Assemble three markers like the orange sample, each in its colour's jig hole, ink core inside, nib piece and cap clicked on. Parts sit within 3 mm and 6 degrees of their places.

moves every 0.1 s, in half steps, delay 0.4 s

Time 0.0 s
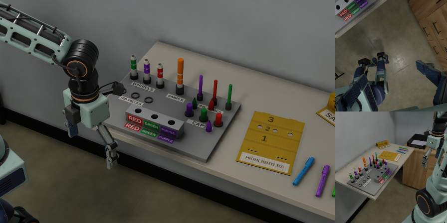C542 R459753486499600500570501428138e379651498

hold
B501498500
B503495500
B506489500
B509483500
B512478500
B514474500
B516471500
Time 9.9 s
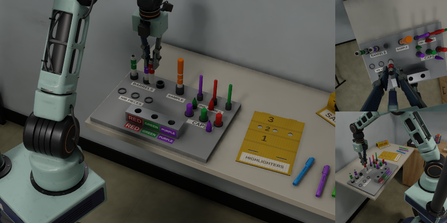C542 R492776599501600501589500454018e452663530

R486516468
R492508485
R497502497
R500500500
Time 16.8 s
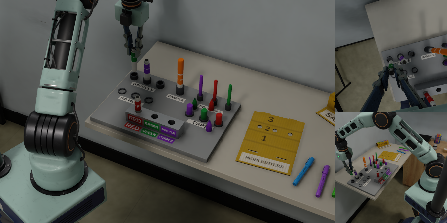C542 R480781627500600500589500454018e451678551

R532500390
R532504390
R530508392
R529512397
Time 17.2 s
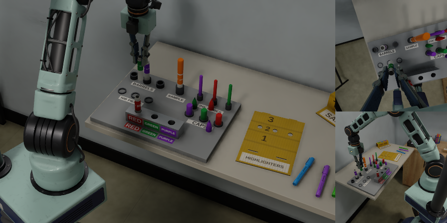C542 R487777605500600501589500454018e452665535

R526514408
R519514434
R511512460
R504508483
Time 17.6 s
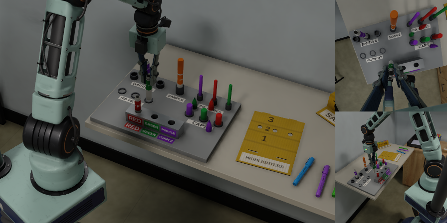C542 R493779581500600501589501454018e452659522

hold
hold
hold
hold
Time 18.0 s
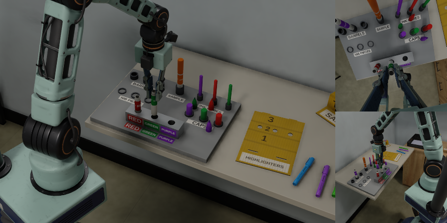C542 R497781571500600501589501454018e453657517

hold
R500506500
R500510502
R500516502
R500518500
R500524500e500506516
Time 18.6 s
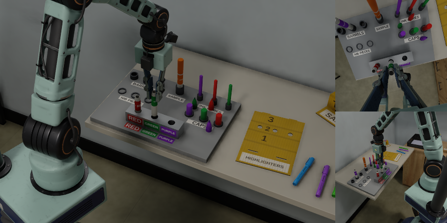C542 R497781571500600500589500454018e453657518

R500530500
R500532500
R500528500
R500520500
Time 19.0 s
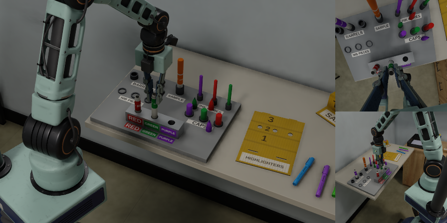C542 R497785571500600500589500454018e453658520

R500512500
R500506500
hold
hold
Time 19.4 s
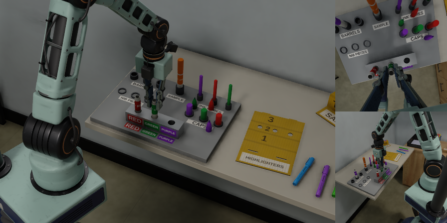C542 R497791571500600500589500454017e455660524

R500500500500500500513
hold
hold
hold
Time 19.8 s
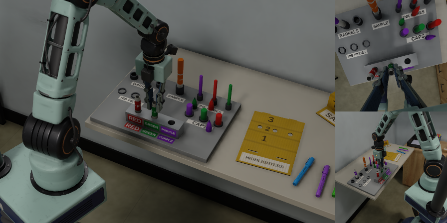C542 R497793571500600500589500454017e455660524

hold
hold
R500492500
R500478500
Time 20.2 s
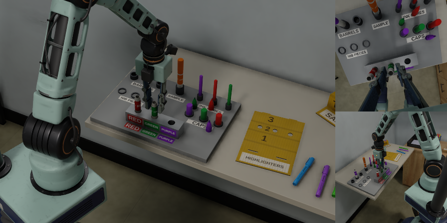C542 R497793571500600500589500454031e455660524

R500458502
R500438502
R498432519
R496442544
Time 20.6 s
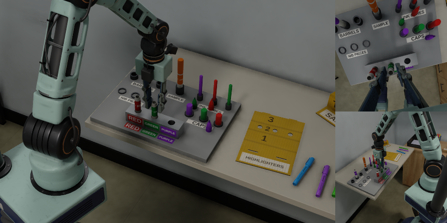C542 R497790571500600500589500454031e454660523

R493464574
R490484597
R488498608
R487508610
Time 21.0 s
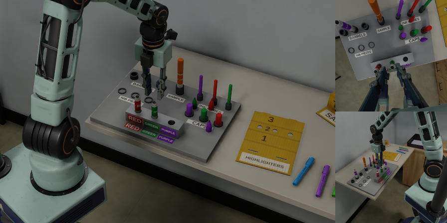C542 R496777576500600501589500454031e451657518

R487516610
R489520609
R491524603
R489526595
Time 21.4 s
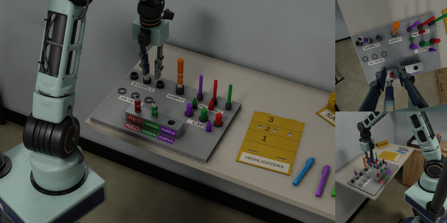C542 R493776598500600500589500454031e453664532

R489524576
R495520550
R498512525
hold
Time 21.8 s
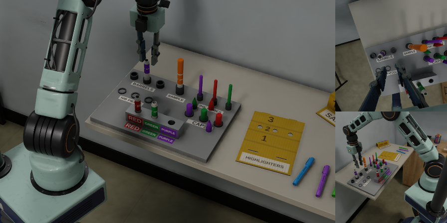C542 R490781620500600499589500454031e455676548

R500500502
hold
hold
R500506498
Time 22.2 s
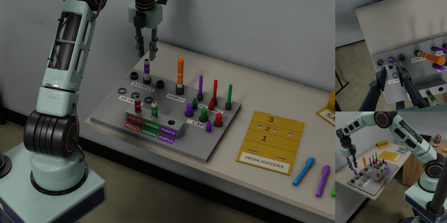C542 R489784627500600500589500454031e456681553

R500514498
R500526500
R500534502
R500536500
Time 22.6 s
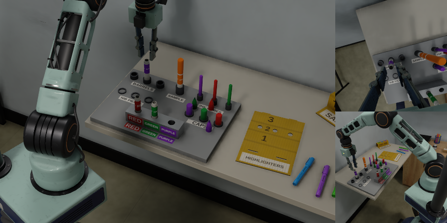C542 R490784627500600500589500454031e456681553

R500532500
R500520500
R500512500
hold
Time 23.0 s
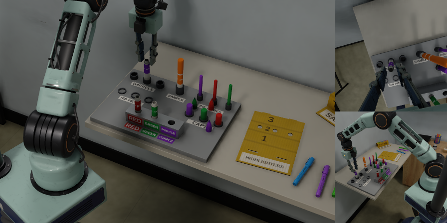C542 R490791627500600500589500454031e456683554

hold
R500500500500500500481
hold
hold
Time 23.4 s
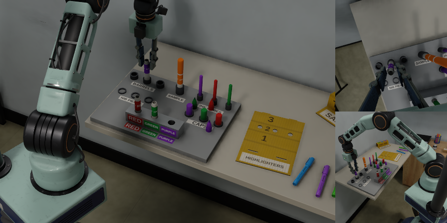C542 R490794627500600500589500454031e457684555

hold
hold
hold
R500498500500500500490
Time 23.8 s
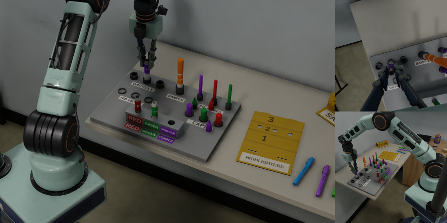C542 R490794627500600500589500454018e457684555

R500488500
R500476500
R501464496
R504458489
R510462465
R518472438
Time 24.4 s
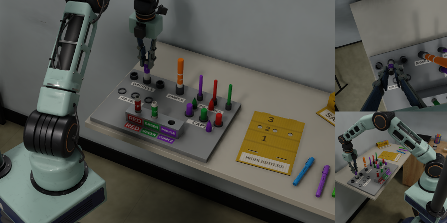C542 R490792627500600500589500454018e457683554

R526480418e494454450
R530484407
R529488403
R530490401
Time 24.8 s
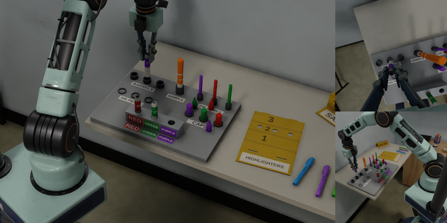C542 R491784622500600500589500454018e456676548

R530494401
R531496402
R530498401
R528500401
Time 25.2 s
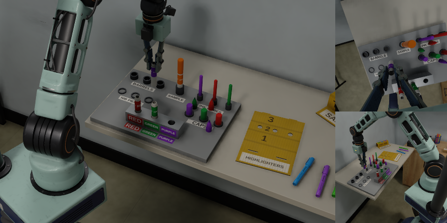C542 R498781602500600501589500454018e456667535

R528502409
R525504420
R517506443
R511506467
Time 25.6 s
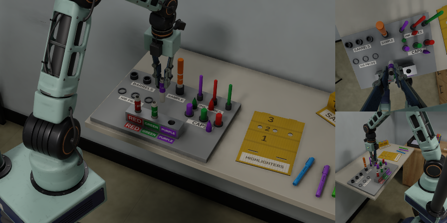C542 R504780580500600501589501454018e457660523

R505504485
R501502496
hold
hold
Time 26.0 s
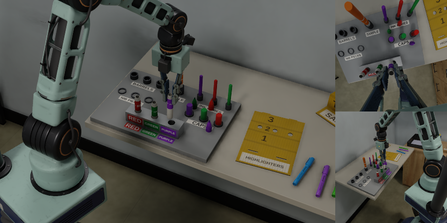C542 R509781566500600501589501454018e457658518

hold
R500504502
R502510501
R502514501
R500518502
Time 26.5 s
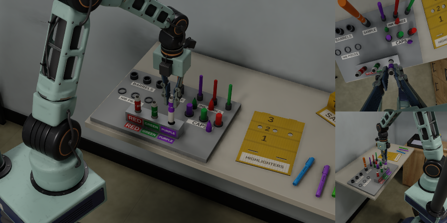C542 R510781564500600500589500454018e457658517

R498524500
R500530500
R500532500
R500528500
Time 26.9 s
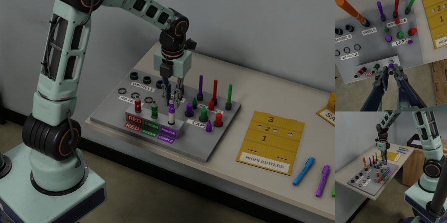C542 R510784565500600500589500454018e458659519

R500520500
R500514500
hold
hold
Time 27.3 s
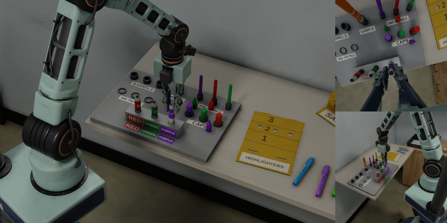C542 R510790565500600500589500454018e461661522

R500500500
hold
R500500500500500500513
hold
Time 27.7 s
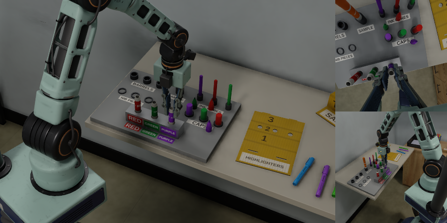C542 R510792565500600500589500454017e461662523

hold
hold
R500498500
R500488500
R500474500
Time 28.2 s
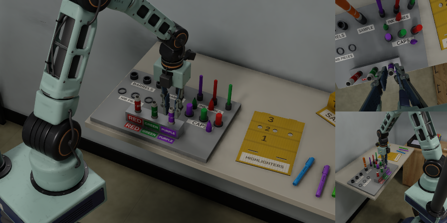C542 R510792565500600500589500454031e461662523

R502454500
R505440505500500500494
R519438518
R539448534
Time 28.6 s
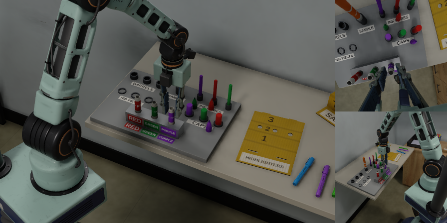C542 R510790565500600500589500454031e460661522

R559464550
R569480560
R573494565
R575502567
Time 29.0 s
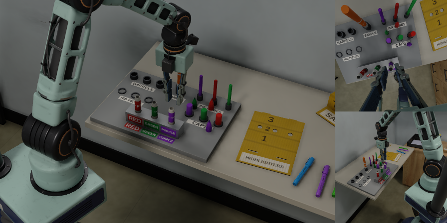C542 R514777569500600501589500454025e459659519

R575510565
R572516563e548562557
R567522558
R557524552
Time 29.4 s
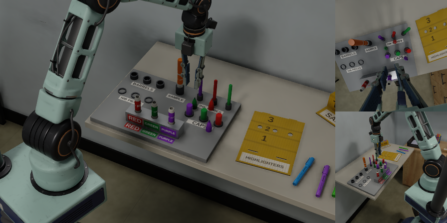C542 R529775583499600500589501454025e469668530

R539522534501500498500
R521520520
hold
R502502501
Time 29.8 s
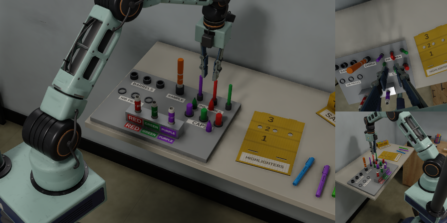C542 R543779595499600500589501454025e480683541

hold
hold
R500506500
R500512502
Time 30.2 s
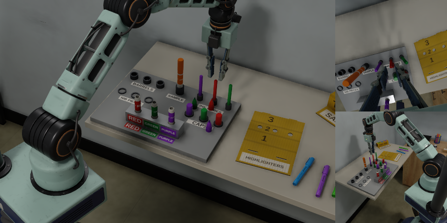C542 R546782598500600500589500454025e482686543

R500520502
R500522500
R500518500
R500512500
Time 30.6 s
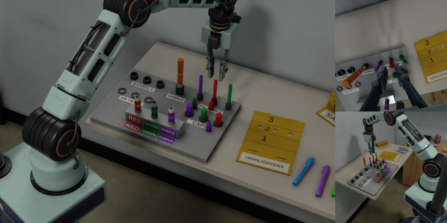C542 R546783598500600500589500454025e482686543

R500506500
hold
R500500500
R500500500500500500483
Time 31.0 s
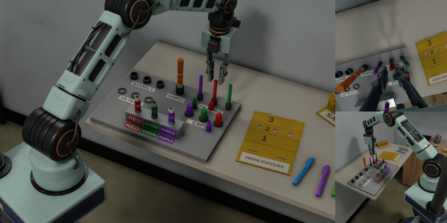C542 R546787598500600500589500454025e483688544

hold
hold
hold
hold
hold
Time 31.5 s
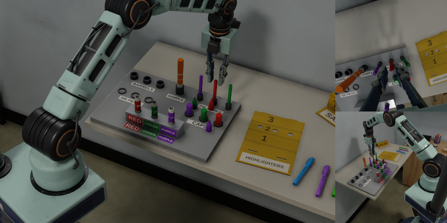C542 R546787598500600500589500454017e483688544

R500494500500500500497
R500480500
R500458500
R498434499
R482420494
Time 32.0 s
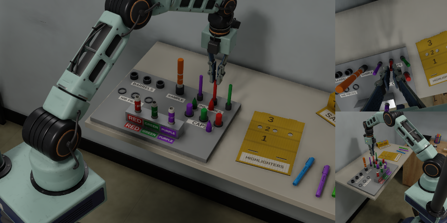C542 R546787598500600500589500454010e483688544

R458418487
R431432479
R414448475
R405462473
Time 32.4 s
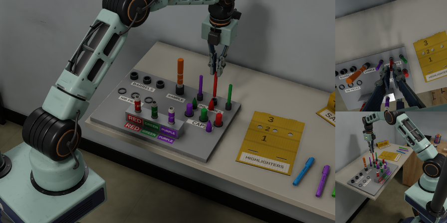C542 R545774598500600501589500454009e480683541

R401472472
R399480472
R397486473
R399492470
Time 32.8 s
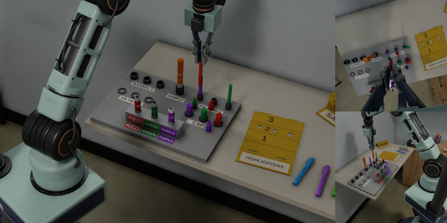C542 R527762592501600501589500454009e466668532

R397496471
R403500471
R408502474
R427506478
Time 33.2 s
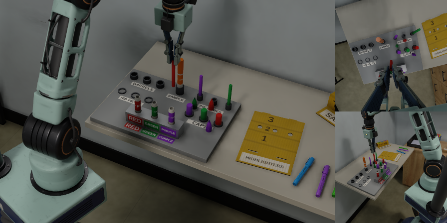C542 R505759585501600501589500454009e453658520

R449508485
R476508493
R492504500
R498500500
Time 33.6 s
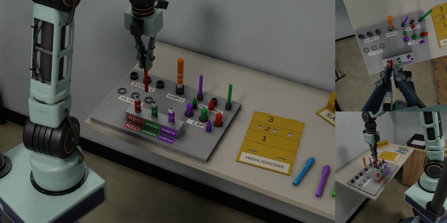C542 R486759579501600501589499454009e445654509

hold
hold
R502504501
R502510501
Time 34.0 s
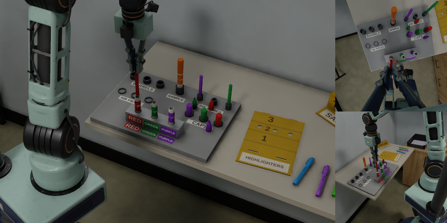C542 R483760578500600500589500454009e444653508

R500516502
R500520500
R500532500
R500544500
R500554500
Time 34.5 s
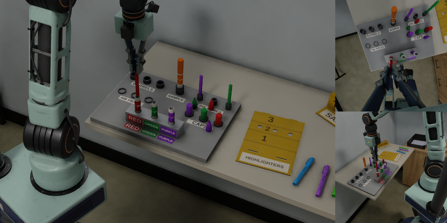C542 R483761579500600500589500454009e445653509

R500560500
R502560500
R502554500
R500542500
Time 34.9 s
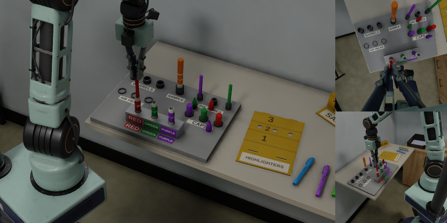C542 R483769579500600500589500454009e446655513

R500528500
R500516500
R500508500
hold
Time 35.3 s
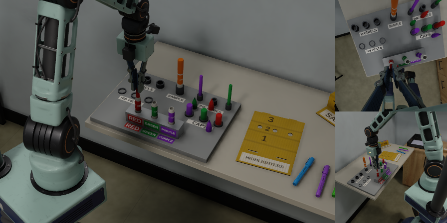C542 R483781578500600500589500454009e449657519

hold
hold
R500500500500500500515
hold
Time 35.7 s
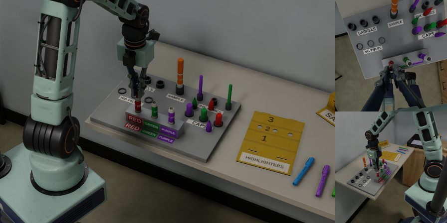C542 R483785578500600500589500454009e449658520

hold
hold
R500492500
R500478500
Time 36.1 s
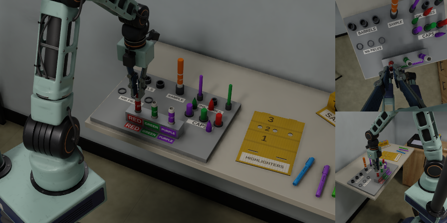C542 R483785578500600500589500454023e449658520

R511464502
R528456504
R555458508
R585470511
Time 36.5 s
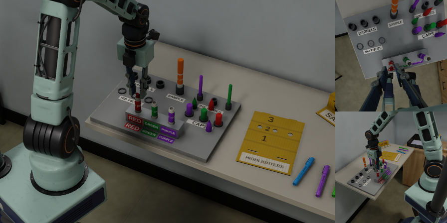C542 R483782579500600500589500454025e449657519

R600484516e535522537
R605496517e541528544
R607502518
R606506516
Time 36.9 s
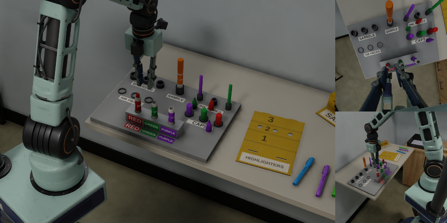C542 R495774580500600500589500454025e452658519

R606510516
R606514516
R605516517
R607518518
